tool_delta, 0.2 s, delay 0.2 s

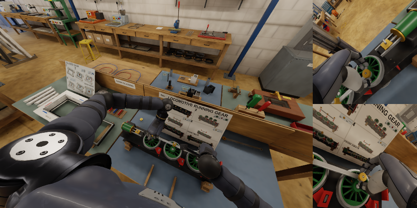R 234 611 177, 0 100 0, 60 0 80, 22, tips 14 28 124, 25 64 125, 6 65 125, -10 43 56, -23 42 52. L -21 613 298, -1 100 0, 59 0 81, 31, tips 13 -25 123, 23 -71 125, 7 -70 125, -10 -40 66, -21 -39 59. Base. Camera 771, 0 74 67, 100 0 0

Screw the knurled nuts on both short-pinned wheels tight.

R500500500500500500509t501496500i499506500m500505500r500497505l501499503 L500500500500500500501t501502500i500501500m500500500r500500500l500500500 B500500500
